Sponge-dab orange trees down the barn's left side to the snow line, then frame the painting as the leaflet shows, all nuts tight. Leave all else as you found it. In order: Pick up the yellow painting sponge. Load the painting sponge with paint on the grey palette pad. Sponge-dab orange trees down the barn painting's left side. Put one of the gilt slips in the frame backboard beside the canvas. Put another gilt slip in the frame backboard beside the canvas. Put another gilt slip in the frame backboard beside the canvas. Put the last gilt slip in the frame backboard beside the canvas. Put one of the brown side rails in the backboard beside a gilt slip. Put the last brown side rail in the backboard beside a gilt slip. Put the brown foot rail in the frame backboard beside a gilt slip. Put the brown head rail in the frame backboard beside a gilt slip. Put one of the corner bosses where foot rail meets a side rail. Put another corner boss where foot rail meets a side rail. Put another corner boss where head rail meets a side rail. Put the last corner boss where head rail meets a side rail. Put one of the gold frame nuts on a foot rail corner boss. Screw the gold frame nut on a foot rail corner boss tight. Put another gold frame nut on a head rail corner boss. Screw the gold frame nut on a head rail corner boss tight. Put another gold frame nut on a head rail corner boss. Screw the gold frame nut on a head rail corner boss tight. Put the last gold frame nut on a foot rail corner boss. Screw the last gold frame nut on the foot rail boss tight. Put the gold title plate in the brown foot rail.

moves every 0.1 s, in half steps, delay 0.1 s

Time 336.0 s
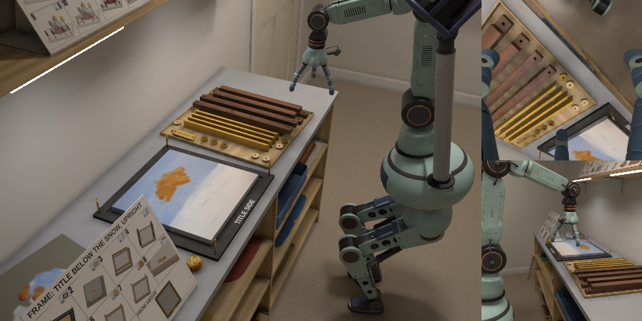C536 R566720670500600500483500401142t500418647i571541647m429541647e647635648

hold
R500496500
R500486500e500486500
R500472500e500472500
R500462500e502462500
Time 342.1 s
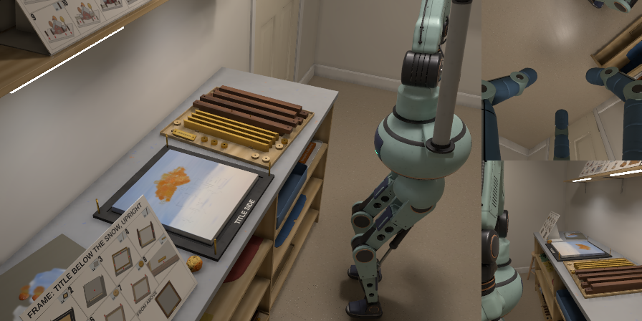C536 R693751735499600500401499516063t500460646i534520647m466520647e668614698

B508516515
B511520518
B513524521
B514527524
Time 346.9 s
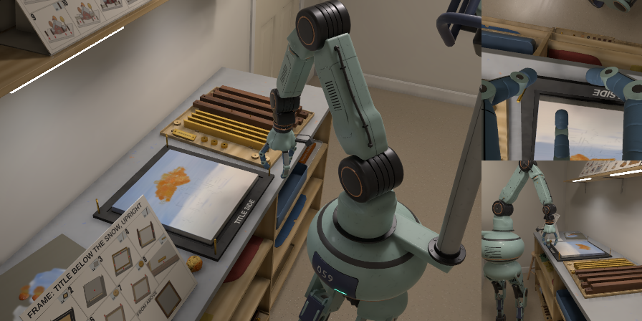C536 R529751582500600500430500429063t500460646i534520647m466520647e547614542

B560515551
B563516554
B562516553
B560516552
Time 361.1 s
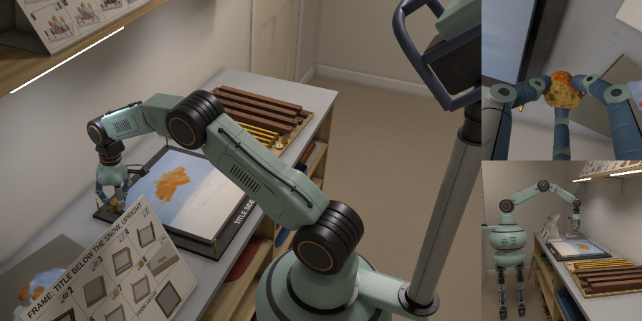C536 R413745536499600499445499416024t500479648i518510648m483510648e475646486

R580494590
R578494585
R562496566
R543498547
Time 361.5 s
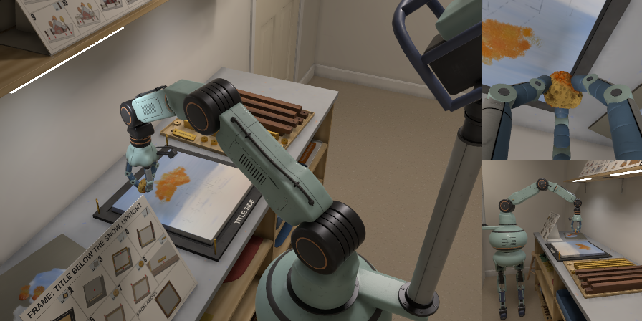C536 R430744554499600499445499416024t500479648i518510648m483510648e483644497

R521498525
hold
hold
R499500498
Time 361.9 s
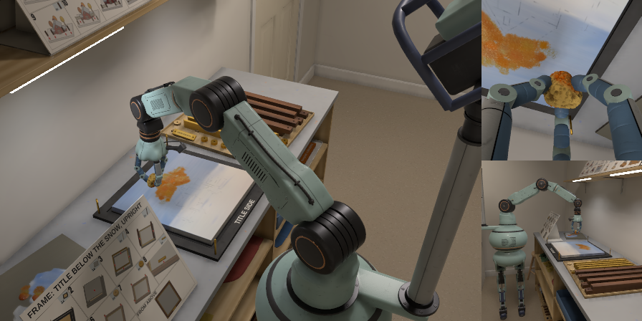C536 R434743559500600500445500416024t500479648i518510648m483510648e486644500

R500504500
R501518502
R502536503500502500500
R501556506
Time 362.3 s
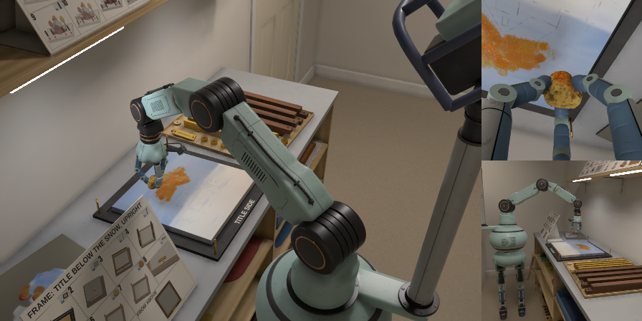C536 R434746559500600500445500416024t500479648i518510648m483510648e486645500

R502568508
R501560506
R501548502
R500544500
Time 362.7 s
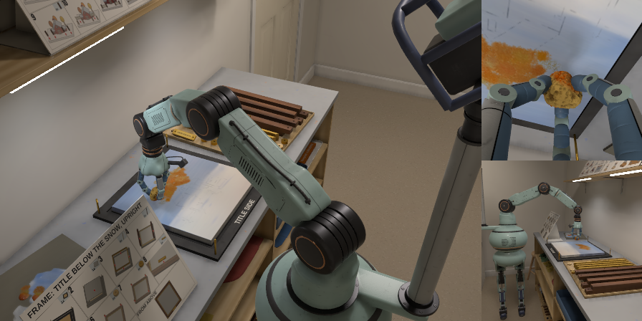C536 R435759561500600499444500417024t500479648i518510648m483510648e484652504

R500542500
R500526500
R502504499
R502480499
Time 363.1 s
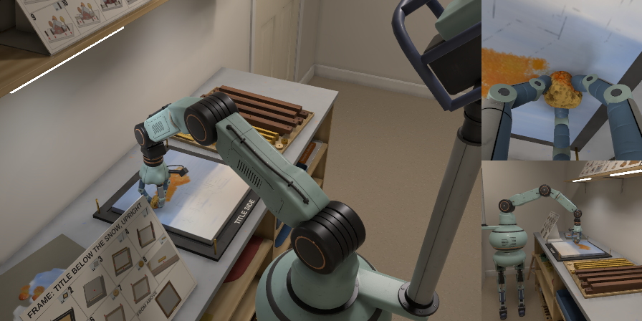C536 R435766560500600500445500417024t500479648i518510648m483510648e482657505

R503466498
R514474481
R524494466
R518518474
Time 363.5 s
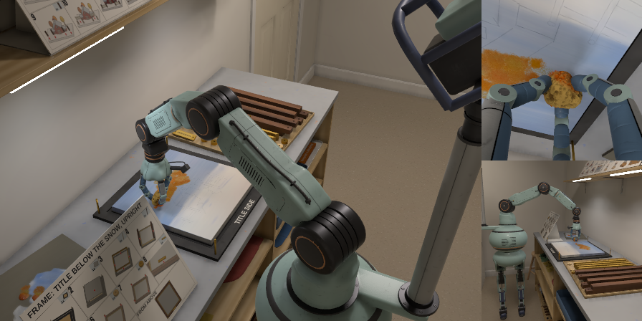C536 R437761558500600500444500417024t500479648i518510648m483510648e484651503

R505532493
R500526500
R499506503
R500482500
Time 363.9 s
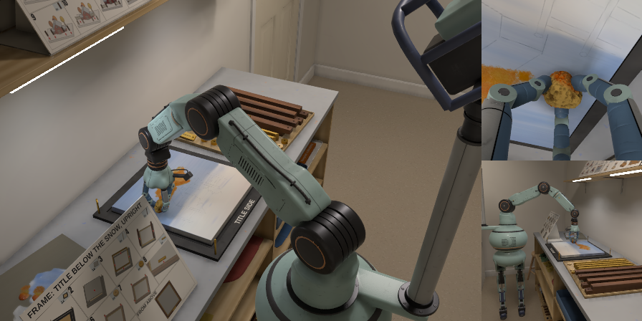C536 R438766555500600500445500417024t500479648i518510648m483510648e483651502

R503466498
R517474486
R529494474
R520518479
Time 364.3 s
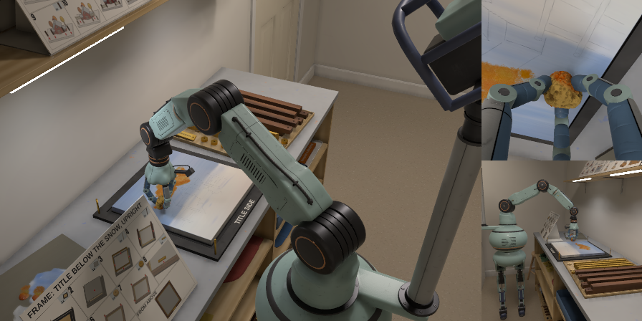C536 R441761553500600500445500417024t500479648i518510648m483510648e485647501

R507534492
R500526500
R498506501
R500480500
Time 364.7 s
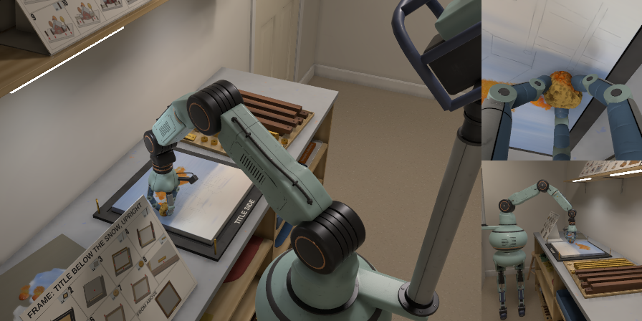C536 R443766552500600500445500417024t500479648i518510648m483510648e485647501

R503466498
R517476493
R525494488
R518518492
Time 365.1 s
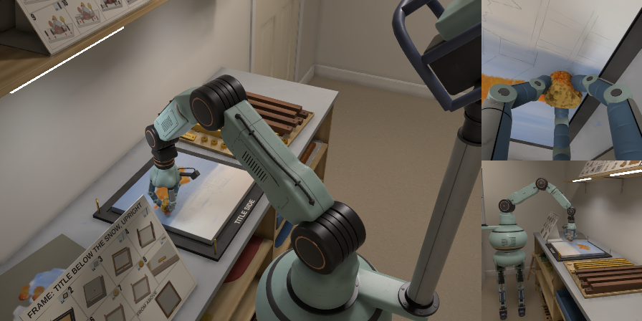C536 R445761550500600500444500417024t500479648i518510648m483510648e487643499

R507534496
R500526500
R500506500
R500480500
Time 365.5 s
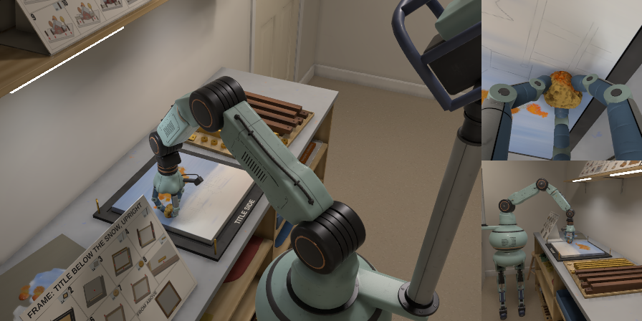C536 R447766550500600500445500417024t500479648i518510648m483510648e486644500

R500462500
R498452501
R492446502
R472436511
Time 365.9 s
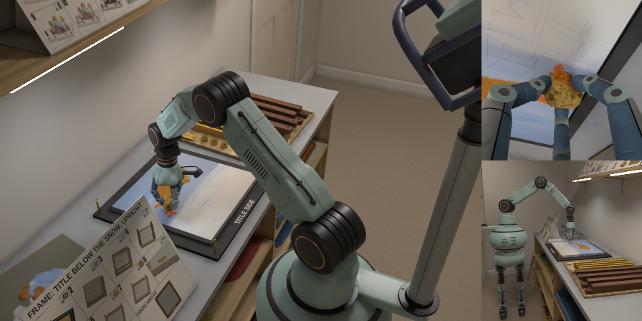C536 R446757550500600500444500417024t500479648i518510648m483510648e488640498

R453428522
R453442522
R461460517
R480478509
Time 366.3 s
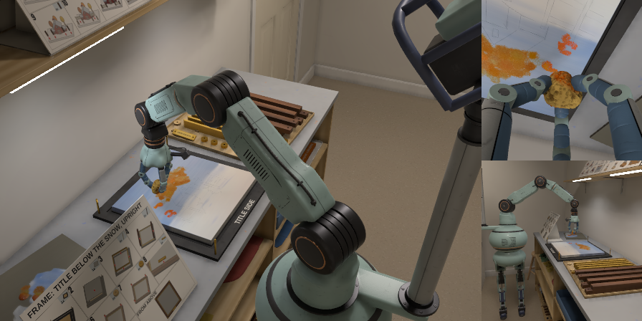C536 R437744554500600500445500417024t500479648i518510648m483510648e488639497

R495494503
hold
R500500500
R498502501
R498518508
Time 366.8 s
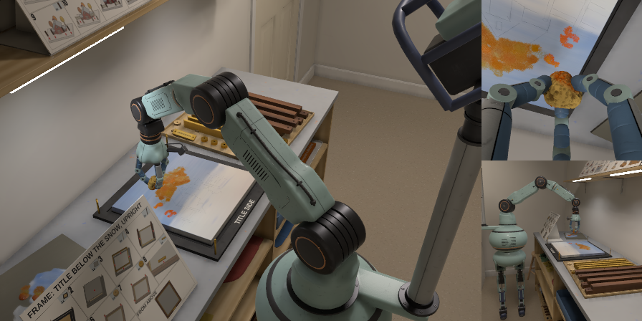C536 R436742555500600500444500417024t500479648i518510648m483510648e487640497

R498538517
R498560524500502500500
R497572527
R498566517
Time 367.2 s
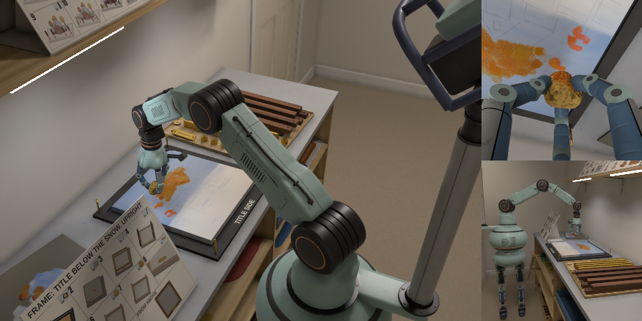C536 R435754560500600499444500417024t500479648i518510648m483510648e484649502

R499552507
R499548503
R500546500
R500530500
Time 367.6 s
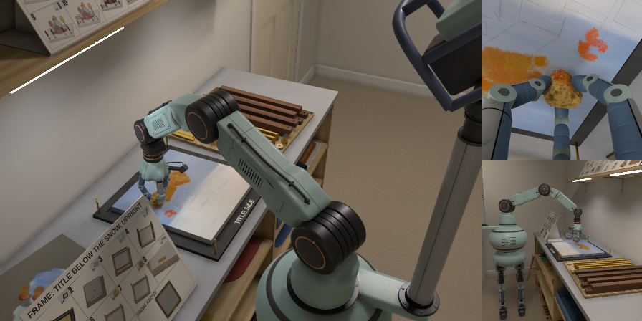C536 R435764561500600499444500417024t500479648i518510648m483510648e483655505

hold
hold
R500502500
R500504500500502500500
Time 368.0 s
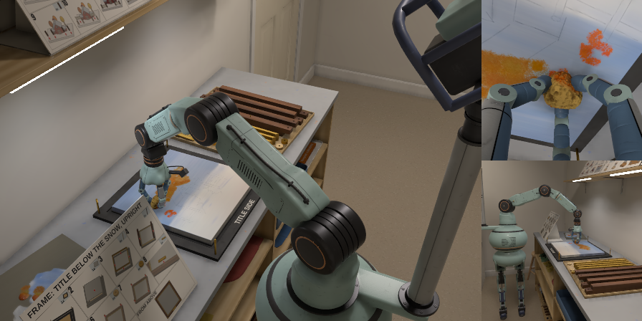C536 R435767560500600500444500417024t500479648i518510648m483510648e482657505

R500504500
R500498500
R500478500
R503460496
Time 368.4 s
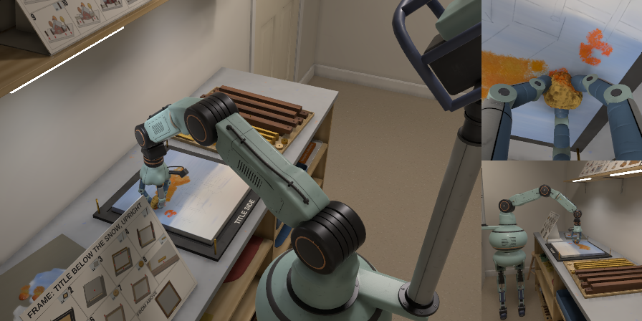C536 R435766560500600500443500418024t500479648i518510648m483510648e482657505

R514468481
R525492467
R519522476
R505542493
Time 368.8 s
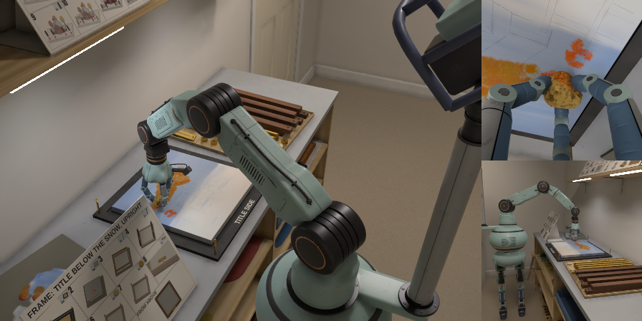C536 R438762556500600500443500418024t500479648i518510648m483510648e484649502

R500532500
R500508500
R501478497
R503458496
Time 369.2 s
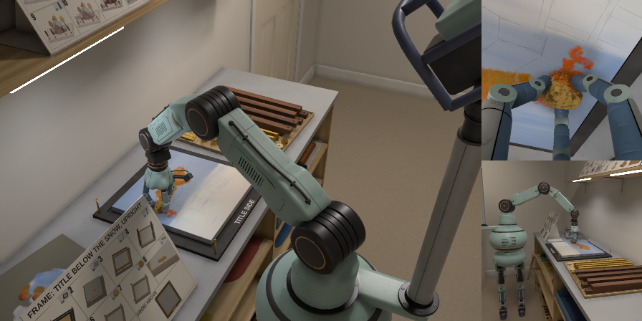C536 R439766555500600500443500418024t500479648i518510648m483510648e483651503

R515468487
R529494474
R521522481
R508542493
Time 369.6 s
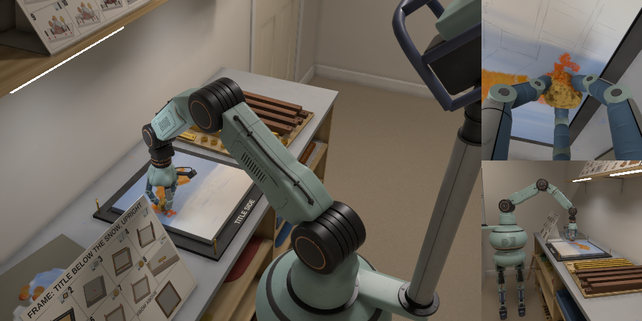C536 R443762552500600500443500418024t500479648i518510648m483510648e486645500

R500532500
R498508501
R499478498
R503458498
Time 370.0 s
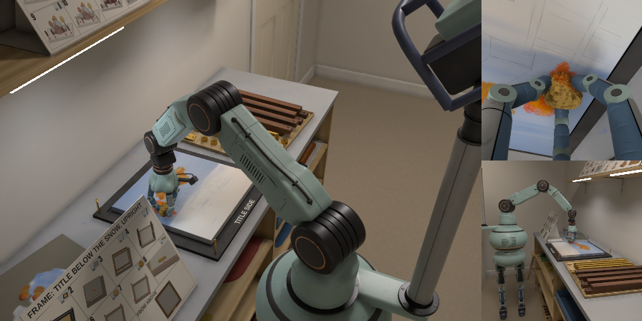C536 R443766552500600500443500418024t500479648i518510648m483510648e485647501

R515468494
R525494488
R518524492
R507542496
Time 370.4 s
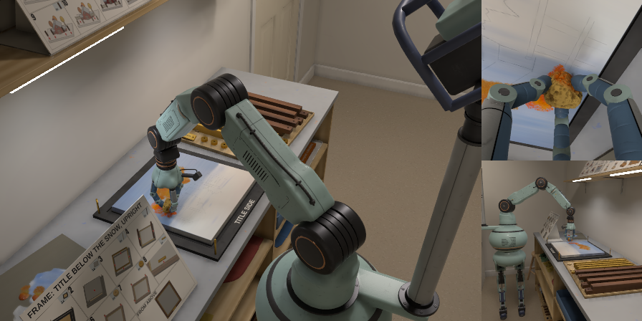C536 R446762550500600500443500418024t500479648i518510648m483510648e487642499

R500532500
R500506500
R500478500
R500456500
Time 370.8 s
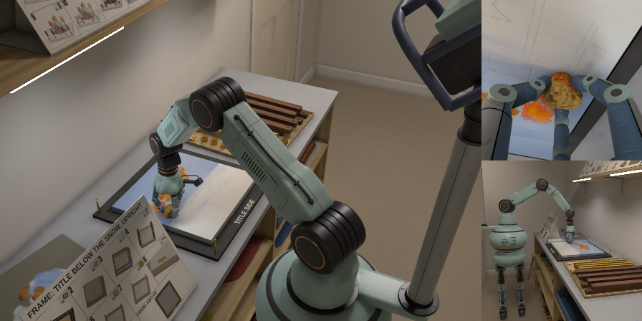C536 R447766550500600500443500418024t500479648i518510648m483510648e486644500

R500448500
R498448501
R493440508
R487428519
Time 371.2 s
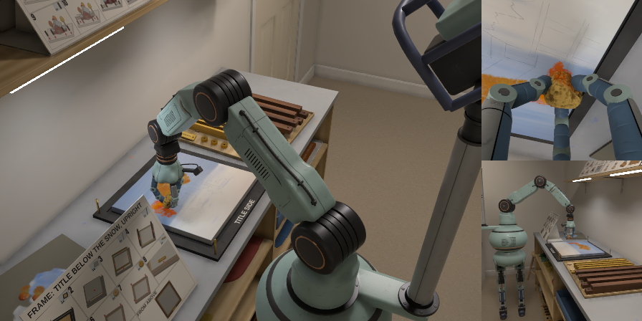C536 R446753551500600500443500418024t500479648i518510648m483510648e489637497

R486436519
R489454518
R494478510
R497494504
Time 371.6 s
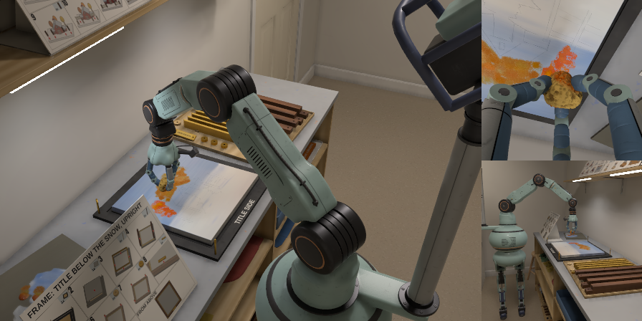C536 R444742554500600500443500418024t500479648i518510648m483510648e491635496

hold
R500500500
R496500497
R479502487
R458504471
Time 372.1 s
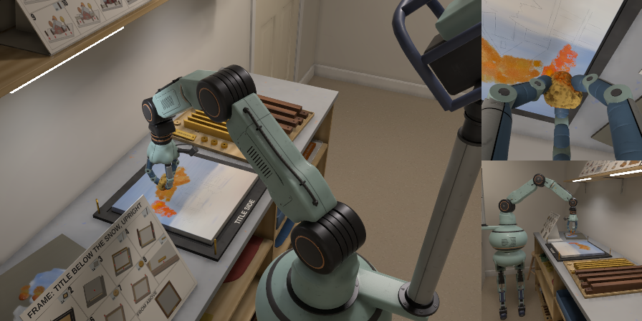C536 R443742554500600500443500418024t500479648i518510648m483510648e491635496

R431506451500498500500
R408508439
R399508431500498500500
R399508426
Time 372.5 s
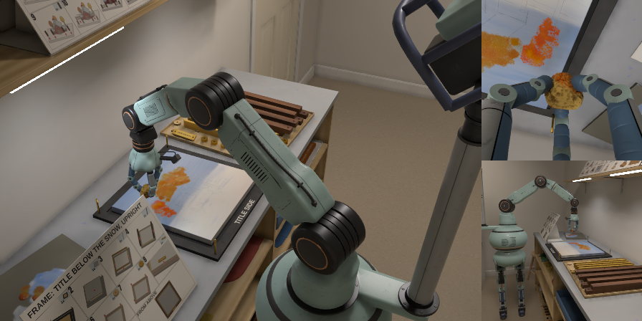C536 R429743544500600500444500417024t500479648i518510648m483510648e483639491

R400508421
R406508418501498502500
R410508413
R413508407498498501500
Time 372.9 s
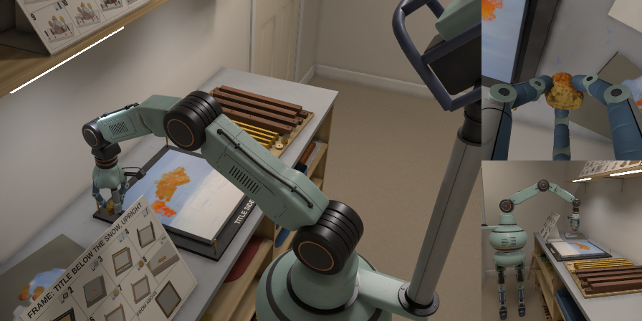C536 R407745527500600501445501417024t500479648i518510648m483510648e473646483

R420506403
R424506398
R431506394
R436504394
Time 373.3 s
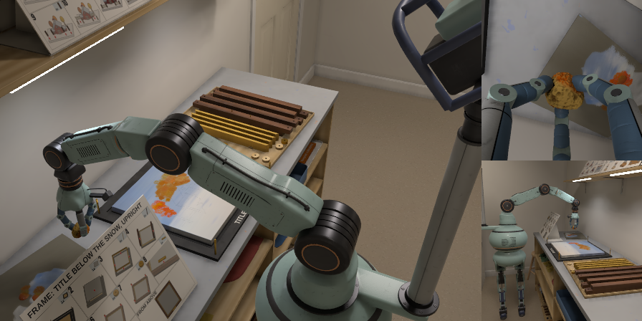C536 R389747505500600500445501416024t500479648i518510648m483510648e464655473

R439504395
R440506398
R453504421m503498499
R469502444
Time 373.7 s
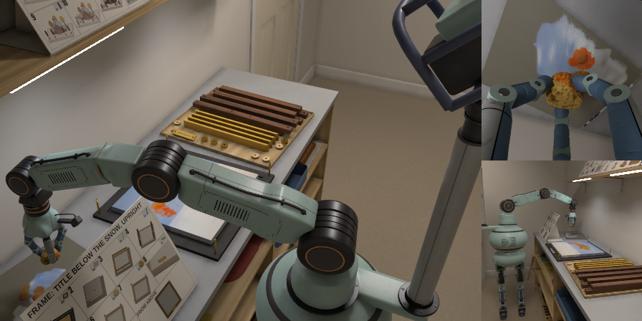C536 R375748482500600501445501416024t500479648i518510648m483510648e457665462

R484500472
hold
hold
hold
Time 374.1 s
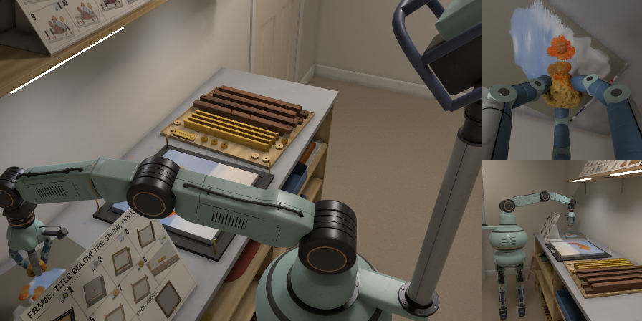C536 R371748474500600500445500416024t500479648i518510648m483510648e455670458

hold
R507522501
R516548500
R522572499
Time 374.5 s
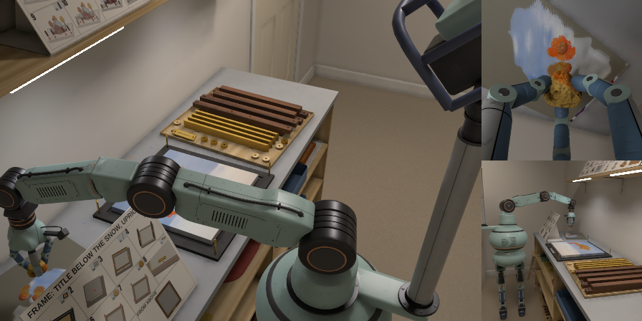C536 R371750474500600500445500416024t500479648i518510648m483510648e455670458

R524588498
R515584498
R507566501
R503548501
